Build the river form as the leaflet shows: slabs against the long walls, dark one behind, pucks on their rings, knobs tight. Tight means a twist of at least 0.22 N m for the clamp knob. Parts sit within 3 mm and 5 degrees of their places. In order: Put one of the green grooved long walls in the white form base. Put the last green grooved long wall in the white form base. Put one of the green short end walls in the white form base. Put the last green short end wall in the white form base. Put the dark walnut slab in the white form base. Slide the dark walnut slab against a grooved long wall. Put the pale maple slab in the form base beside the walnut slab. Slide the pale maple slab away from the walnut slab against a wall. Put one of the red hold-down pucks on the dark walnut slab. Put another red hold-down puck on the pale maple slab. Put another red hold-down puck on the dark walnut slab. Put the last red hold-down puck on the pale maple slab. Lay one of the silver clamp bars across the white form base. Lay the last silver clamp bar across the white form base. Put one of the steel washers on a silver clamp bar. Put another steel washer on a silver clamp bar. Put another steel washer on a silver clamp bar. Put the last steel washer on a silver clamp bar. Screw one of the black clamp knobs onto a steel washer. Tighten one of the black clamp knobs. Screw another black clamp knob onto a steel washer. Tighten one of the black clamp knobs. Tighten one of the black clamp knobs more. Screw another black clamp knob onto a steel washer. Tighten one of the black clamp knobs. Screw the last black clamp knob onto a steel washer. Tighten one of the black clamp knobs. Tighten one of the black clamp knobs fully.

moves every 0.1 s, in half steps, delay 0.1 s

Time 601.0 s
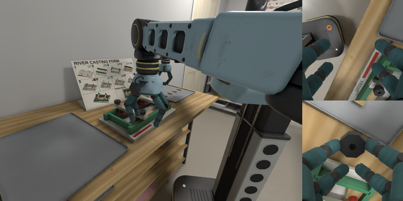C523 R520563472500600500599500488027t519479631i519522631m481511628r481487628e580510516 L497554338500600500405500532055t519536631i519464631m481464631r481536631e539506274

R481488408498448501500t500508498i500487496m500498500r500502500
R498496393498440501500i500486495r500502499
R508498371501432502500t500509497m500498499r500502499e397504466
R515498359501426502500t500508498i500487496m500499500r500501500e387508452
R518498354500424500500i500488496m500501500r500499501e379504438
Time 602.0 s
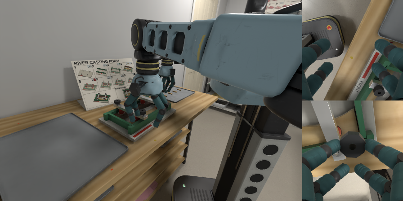C523 R520561423500600501570499572027t519479631i519522631m481510628r481487628e539514494 L497554338500600500405500532055t519536631i519464631m481464631r481536631e539506274

R508524461498480501500m500501500r500499500
hold
R503510497t500508498i500486496m500498499r500503499
Rt500510497i500485495m500496498r500504498
R502500501498500501500i500484494m500495498r500505498
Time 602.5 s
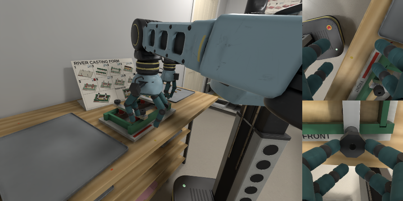C523 R521565416500600500560500580027t519479631i519521631m481510628r481488628e535515490 L497554338500600500405500532055t519536631i519464631m481464631r481536631e539506274

Ri500485495m500497499r500502499
Rt500509497m500499500
R502500501t500508498i500487496m500502501r500498501
R500508500
R498514499t500507498i500488496r500498501
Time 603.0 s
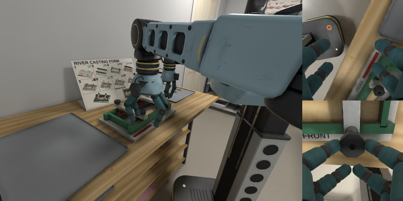C523 R521565416500600500560500580027t519479631i519521631m481508627r481490627e536515491 L497554338500600500405500532055t519536631i519464631m481464631r481536631e539506274

R498520499m500502501r500498501
R498520499500500500500
R502518499
R502514501
R502510501
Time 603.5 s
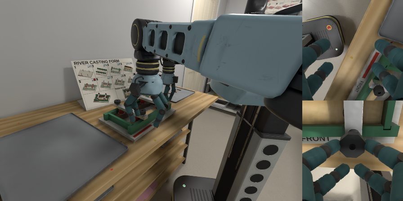C523 R521569415500600500560500580027t519479631i519521631m481510628r481488628e536517490 L497554338500600500405500532055t519536631i519464631m481464631r481536631e539506274

hold
hold
hold
hold
hold
hold
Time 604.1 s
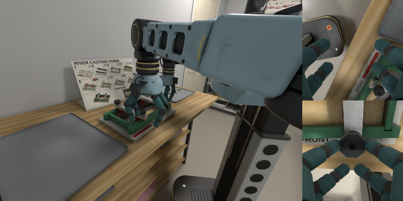C523 R521569415500600500560500580027t519479631i519521631m481510628r481488628e536518490 L497554338500600500405500532055t519536631i519464631m481464631r481536631e539506274

R503498503
hold
hold
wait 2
R502502499
R502506499
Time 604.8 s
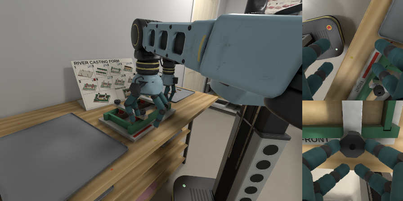C523 R521569416500600500560500580027t519479631i519521631m481510628r481488628e536518491 L497554338500600500405500532055t519536631i519464631m481464631r481536631e539506274

R502508499
R502508501
R502506501
R502502499500506500500
R497502497500542500500
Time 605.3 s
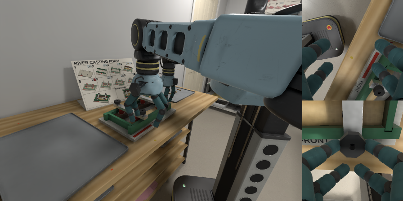C523 R521571416500600500560500580027t519478631i519521631m481510628r481488628e536518491 L497554338500600500405500532055t519536631i519464631m481464631r481536631e539506274

R492502492500586500500t500508498m500499499r500501499
R487502491500620500500
R483502492500636500500e492506488
R482502495500640500500t500509498i500487496r500501500e494502491
R481500499500642500500i500486496m500499500r500501500
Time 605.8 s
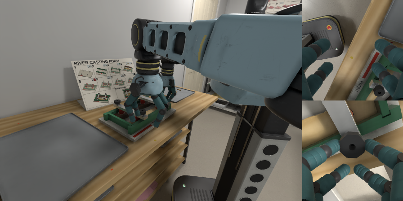C523 R519571414500600500596500530027t518479631i519521631m481509627r481489627e535519489 L497554338500600500405500532055t519536631i519464631m481464631r481536631e539506274

R480500503500644500500t500509497i500485495
R481502507498644501500i500486496
R483502513498644501500t500508498i500487496
R486502516498642501500
R488500518499642498500
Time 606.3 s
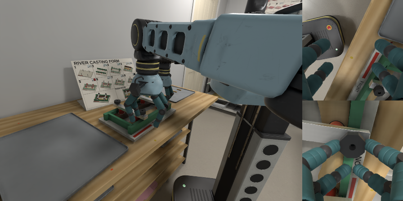C523 R514571415500600500578500437026t518479631i519521631m481508627r481490627e535521489 L497554338500600500405500532055t519536631i519464631m481464631r481536631e539506274

R493502521499642498500
R496502522500642500500i500488496m500501500r500499500e512504513
R500502523500642500500
R506500523500642500500m500502500r500498500
R510502522500644500500
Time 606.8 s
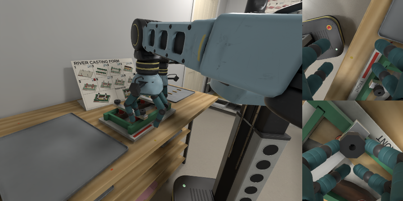C523 R513571419500600500492500400027t518479631i519521631m481509627r481489627e537522491 L497554338500600500405500532055t519536631i519464631m481464631r481536631e539506274

R514502521500644500500i500487496m500499500r500501500
R517502518500644500500t501509497i499485495m500497499r500503499
R521502515500642500500t501510497i499483494m500496499r500504499
R522502511500642500500m500498499e513510511
R522500506500642500500t500509498i499484495r500501500e511508509
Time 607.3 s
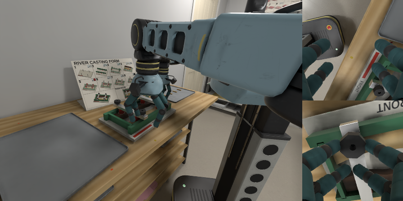C523 R515571422500600500413500451026t519479630i519521631m481507626r481491627e541525494 L497554338500600500405500532055t519536631i519464631m481464631r481536631e539506274

R524500504500642500500t500508498i499486496m500501501r500498501e507506504
R524502498499642498500i499487496m500502501e504510501
R523502494499642498500t500507498m500503501r500497501
R522502490499642498500i499488496m500503501r500497501
R519502486500642500500t500506499
